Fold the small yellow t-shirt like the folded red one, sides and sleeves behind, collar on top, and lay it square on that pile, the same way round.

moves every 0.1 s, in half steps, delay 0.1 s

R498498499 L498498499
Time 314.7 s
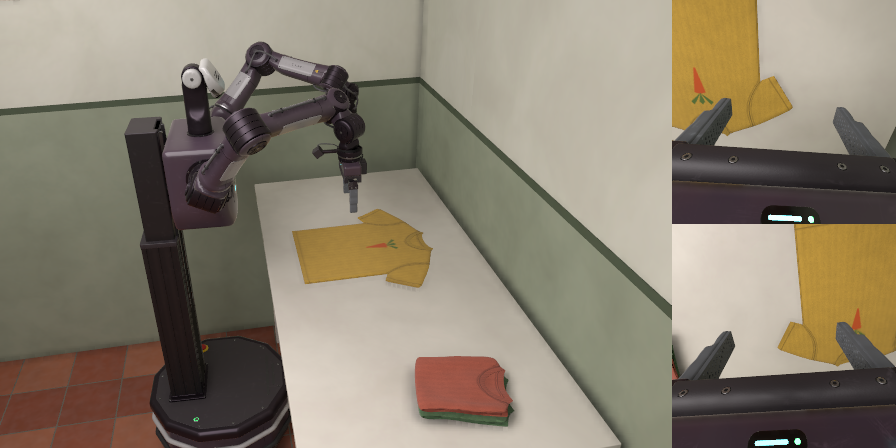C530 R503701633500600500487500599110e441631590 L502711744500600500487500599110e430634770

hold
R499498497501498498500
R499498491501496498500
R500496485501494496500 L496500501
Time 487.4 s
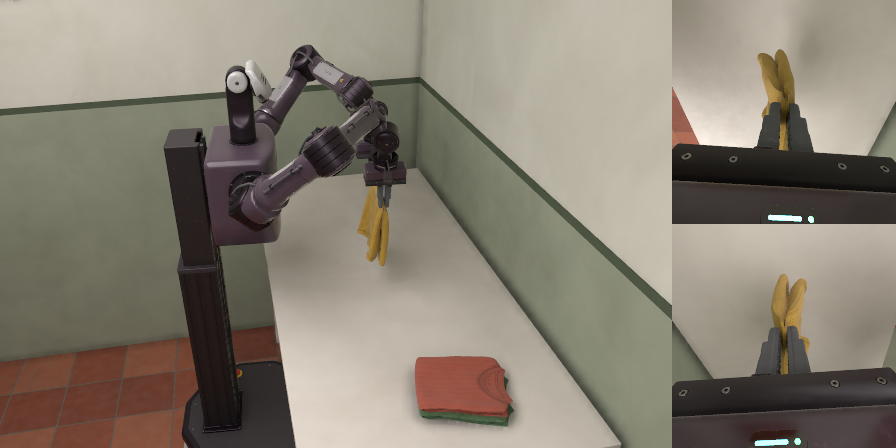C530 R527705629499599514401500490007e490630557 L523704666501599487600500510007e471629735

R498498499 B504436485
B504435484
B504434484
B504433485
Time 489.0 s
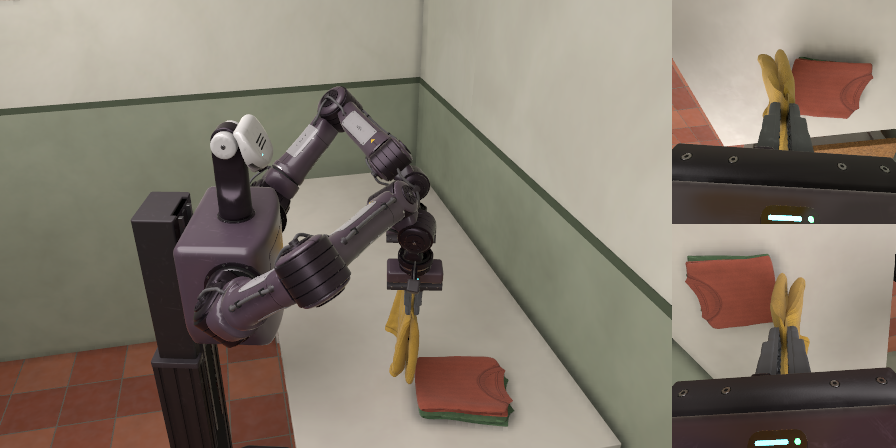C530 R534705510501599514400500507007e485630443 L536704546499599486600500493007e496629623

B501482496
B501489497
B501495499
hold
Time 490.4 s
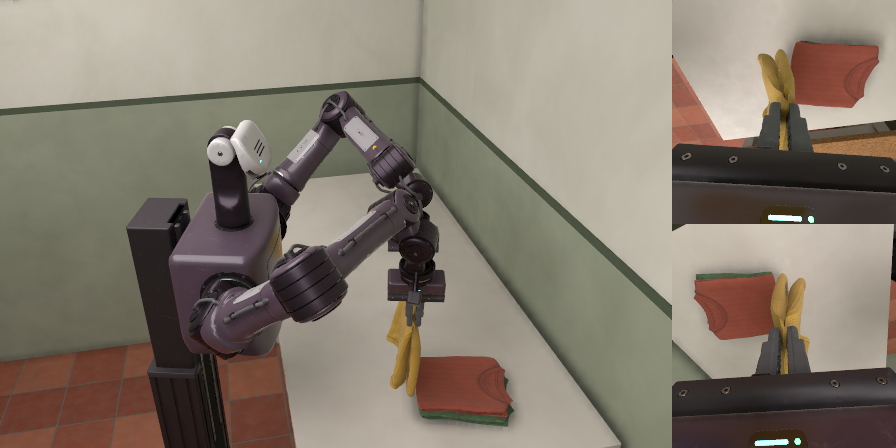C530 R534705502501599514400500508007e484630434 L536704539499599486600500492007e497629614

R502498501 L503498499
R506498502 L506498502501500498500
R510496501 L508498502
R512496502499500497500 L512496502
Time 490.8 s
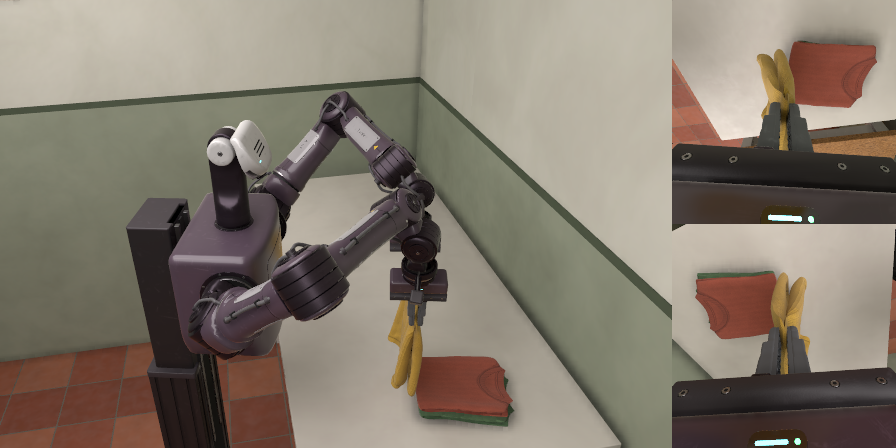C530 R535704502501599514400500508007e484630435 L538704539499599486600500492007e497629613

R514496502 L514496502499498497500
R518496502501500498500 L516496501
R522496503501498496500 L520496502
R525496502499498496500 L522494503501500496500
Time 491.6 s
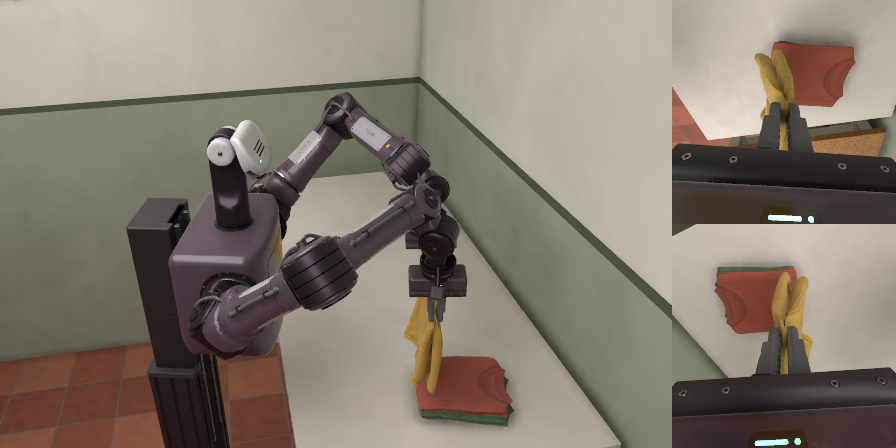C530 R546703503505599514400504507007e488630440 L548703540503599486600496494007e499629610

R537494501500500494500 L537494501500500494500
R540494500500500494500 L539496502500500494500
R542496499500500494500e512498527 L540496500500498494500e507498477
R542498499500500494500 L542496499500498494500e508498475
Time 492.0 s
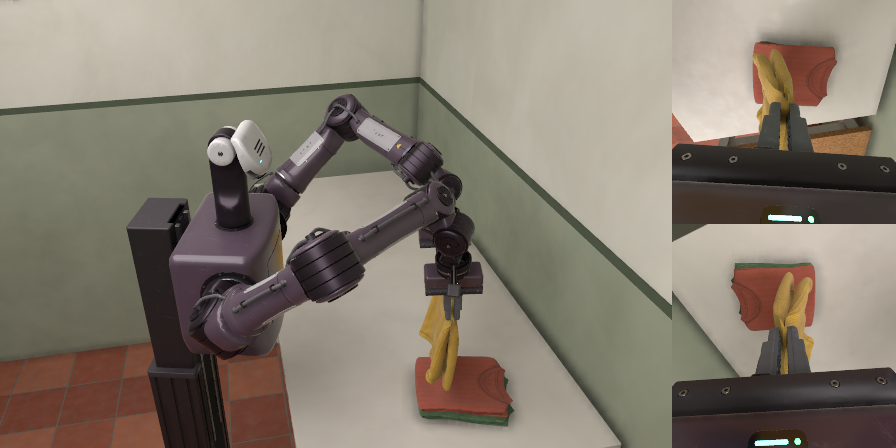C530 R555702504508599513400508506007e490630444 L557702540507599486600492495007e501629607

R540498498500500494500 L542498499498500493500e512502476
R542498499501500492500 L540500498498500493500
R545500497501500492500 L542498499501500492500
R543500497498500493500 L543498497501500492500
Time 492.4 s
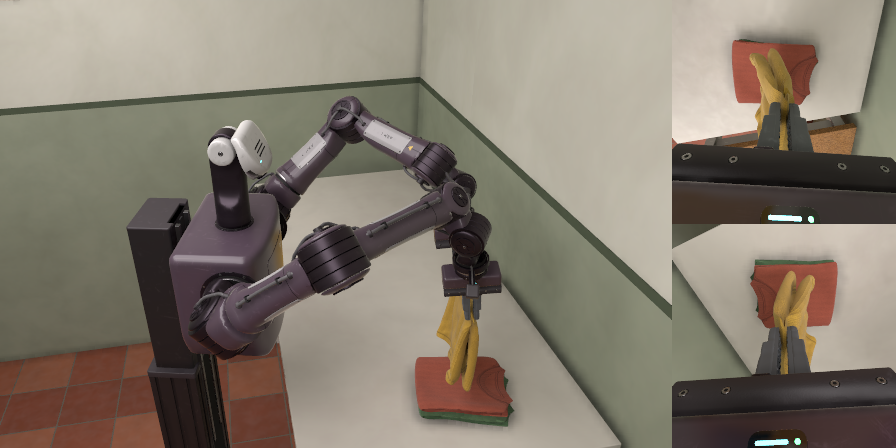C530 R565702503513598513401512506007e493630449 L567702540511598485599488496007e502629603

R543500497498502493500 L543500497500500494500
R543500497501502492500 L545502497498500493500
R543500497501500492500 L545500497499500491500
R543500497501500492500 L541502496501498492500
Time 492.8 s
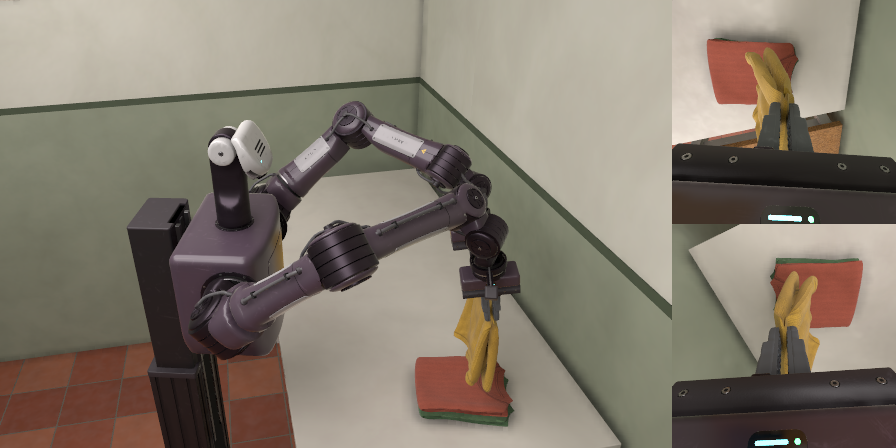C530 R575702503518598513402517507007e496632454 L577703539516598485598483496007e505631598

R541502496501500492500 L540502498501498492500
R539502498499500491500 L540502498499500491500
R539504498498502493500 L539502498499500491500
R536504499500502494500 L534504498500500494500
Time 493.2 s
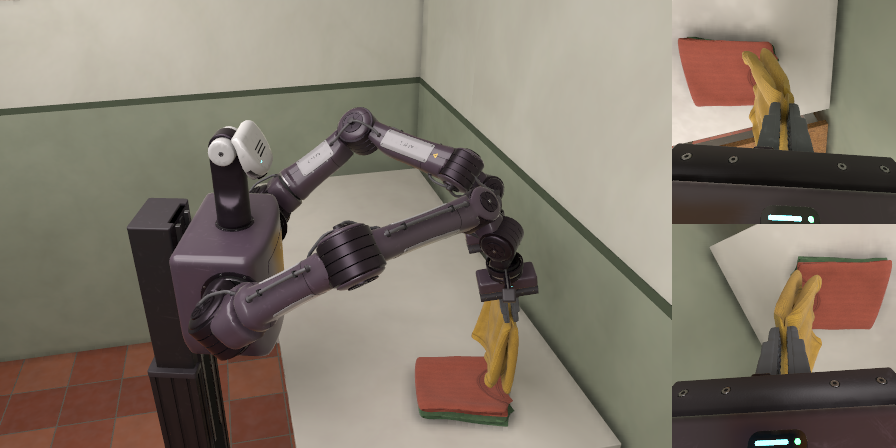C530 R585703502523596512403522506007e499634458 L587703539522596485597478497007e508633594

R532506498500500494500 L532508500500500494500
R528512496500500494500 L528512498500500494500
R524516497500500494500 L524514497500500494500
R521518498 L521518498
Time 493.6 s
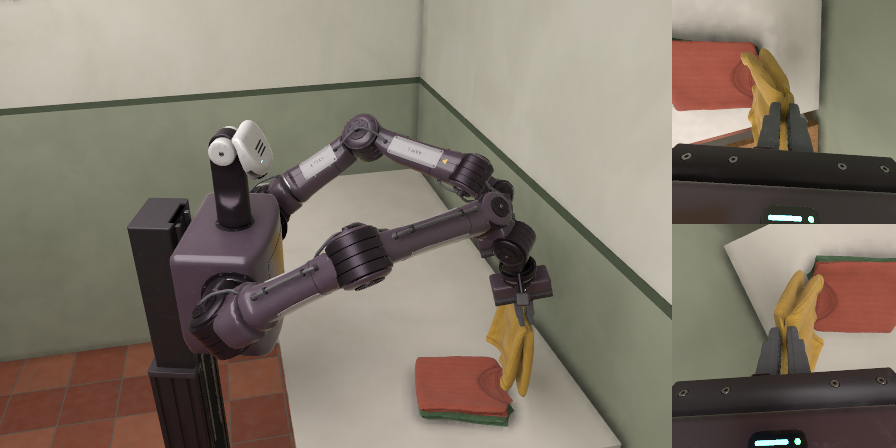C530 R593706502527596512404526507006e502637462 L594706538525596485596474497007e510636590

R519518500499500496500 L520518498499500496500
R515518499499502496500 L517518499499498496500
R513518498499502496500 L515518500499498496500
R511516499501500496500 L513516500
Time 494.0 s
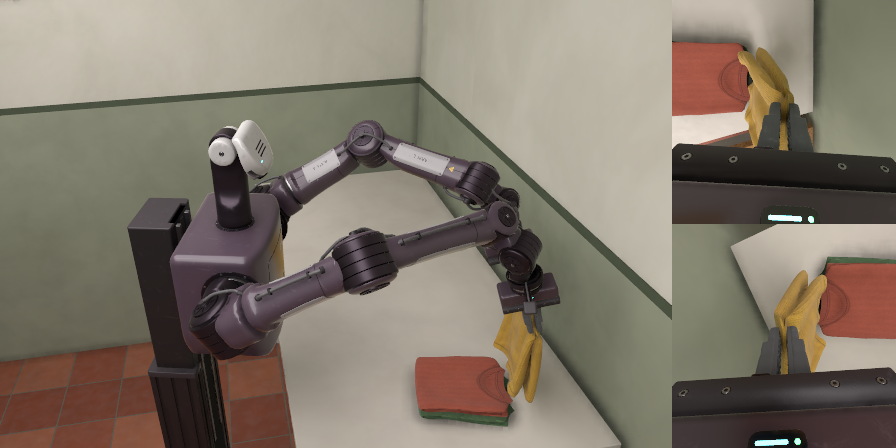C530 R597710502529595512404529507006e505641463 L599710538528595485596471497007e513639589

R509514499 L508514501
R507510498501500498500 L506510500501500496500
R504508499499500497500 L504508499
R502506501 L502506501
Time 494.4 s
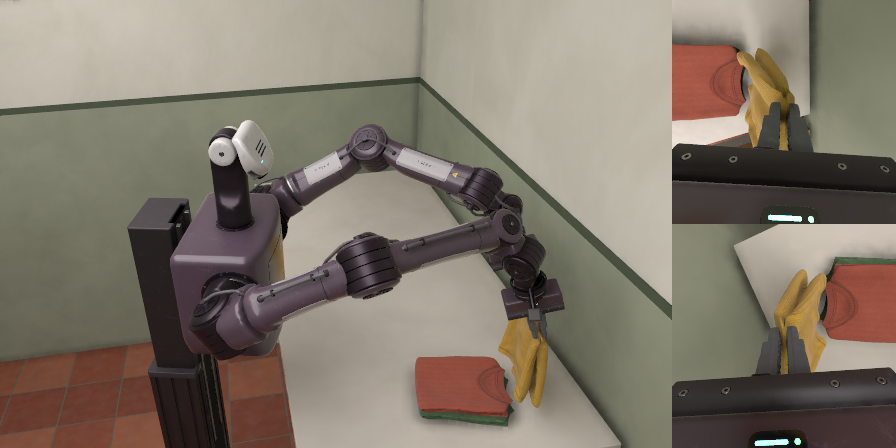C530 R600713501531594512405530507006e506643464 L602713538530594485595470497007e514641588

R500504500501500498500 L502504501
hold
R499500497
hold
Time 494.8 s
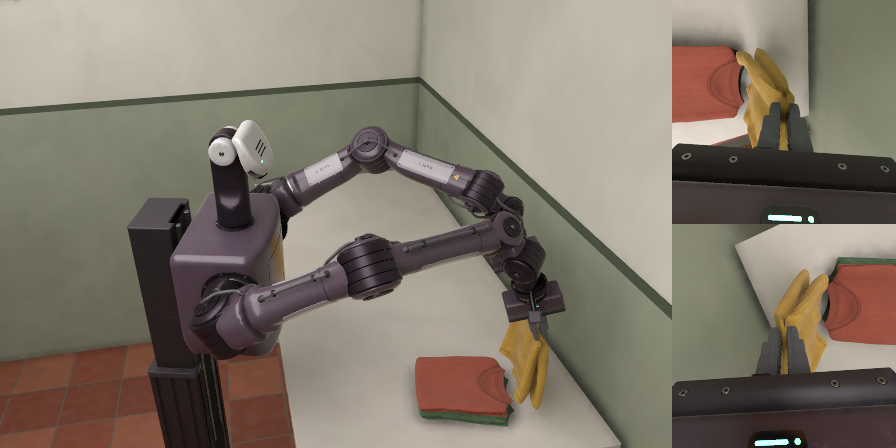C530 R601714502531594512405531507006e507644464 L603715538530594485595469497007e515642587

hold
hold
hold
hold
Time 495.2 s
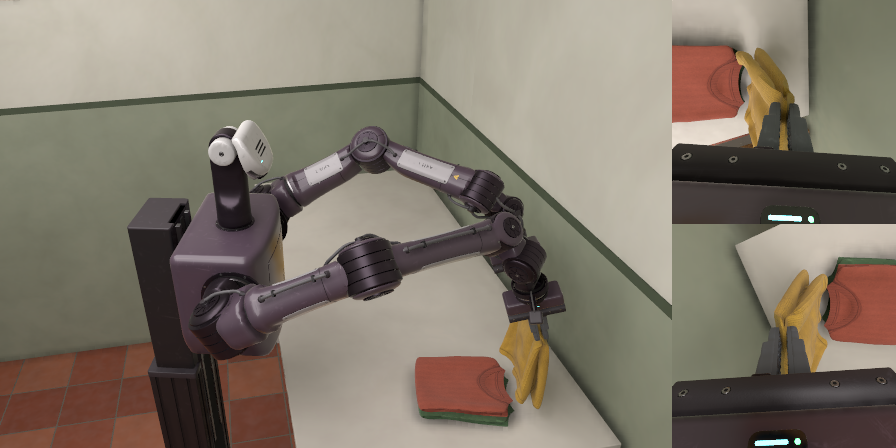C530 R601714502531594512405531507006e507644464 L602714538530594485595469497007e515642587

hold
hold
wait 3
R494500500 L496500501
R494502500 L494502500
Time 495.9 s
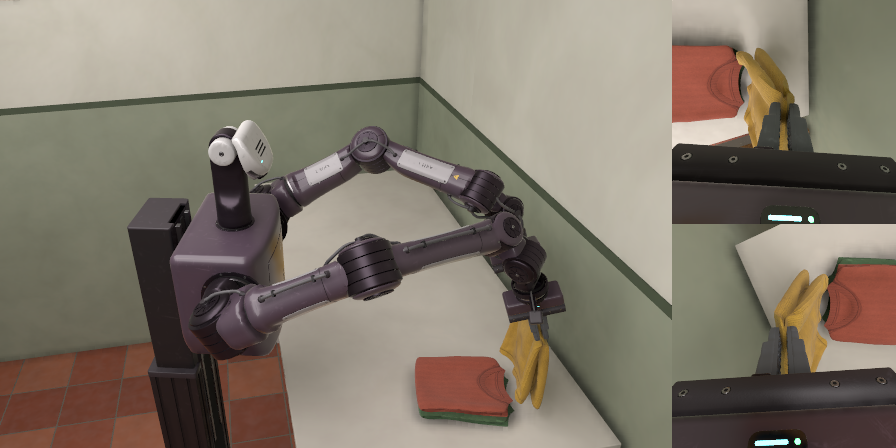C530 R601714502531594512405531507006e507644464 L602714538530594485595469497007e515642587

R492504499 L491504501499500497500
R487506500501500498500 L489506501
R483510501 L485510501
R481512500499500496500 L481514500501500498500
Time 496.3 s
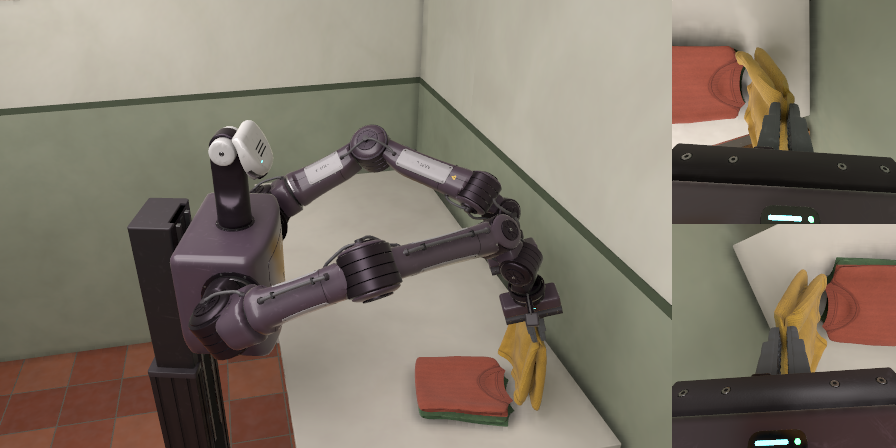C530 R599716502532594512405532507006e506644462 L601716538531594485595468497007e515642589

R477516499 L479514502499500496500
R475516500499500496500 L475516500499500496500
R474516502499500496500 L474516502500500494500
R472516502500500494500 L472516502500500494500
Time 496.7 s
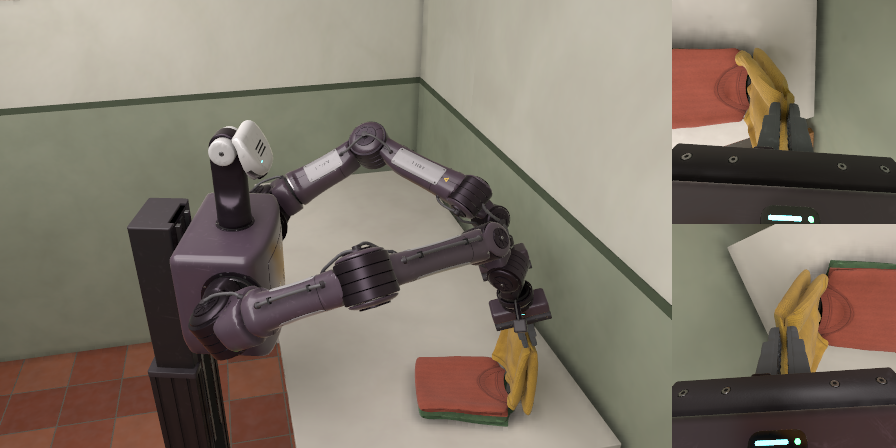C530 R595720502535593512406534507006e505644456 L597720538533593485594466498007e514642595

R472516502500502494500 L472514502500500494500
R472514502500502494500 L472514502500500494500
R472514502500500494500 L472514502500500494500
R471514499500500494500 L472514502500500494500
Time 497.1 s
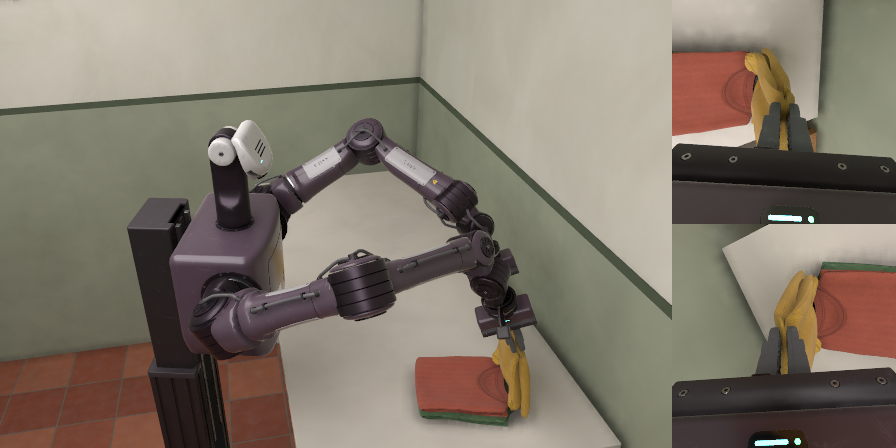C530 R589723502539591511408539508006e503644450 L591723538538591485592462498007e513643601

R470514501500500494500 L472514502498498493500
R472514502500500494500 L470514501498500493500
R472514502500500494500 L470514501500500494500
R472514502500500494500 L472514502500500494500
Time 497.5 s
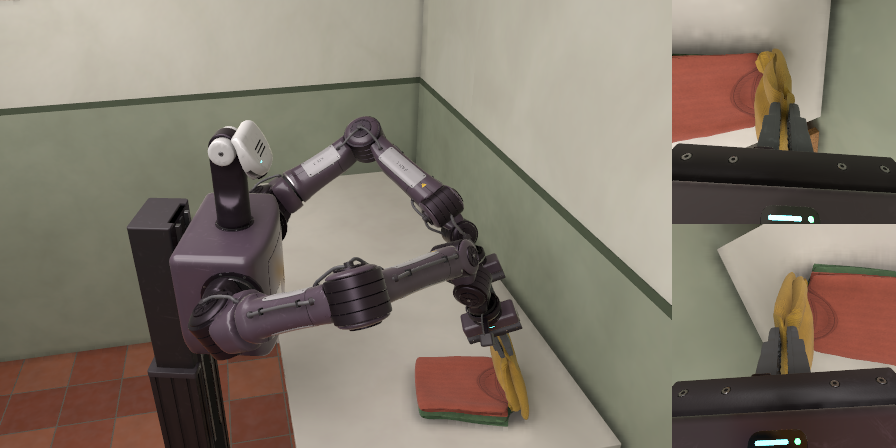C530 R584727502544589511410543508006e501644445 L585727539542589484590457498007e511643606

R473514500500500494500 L474516502500500494500
R473516500500500494500 L472516502500500494500
R472516502500500494500 L472514502499498496500
R472514502499500496500 L474514502499500496500
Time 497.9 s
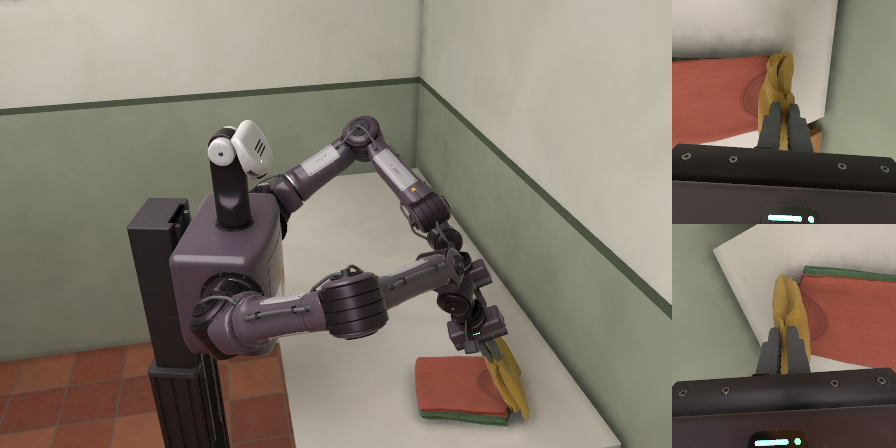C530 R578730503548587511412547508006e500645440 L580731539546587484588453499007e510644610

R477512501499502496500 L477514501500500494500
R481512500499502496500 L479512502
R483510501499500496500 L483508501499500496500
R485506500 L487506500
